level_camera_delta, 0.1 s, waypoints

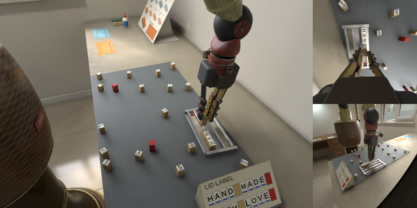R 148 421 439, -8 100 -2, -97 -8 -21, 17. Camera 522, -1 65 76, 100 2 0

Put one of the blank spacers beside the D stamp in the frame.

R501508500500500500496
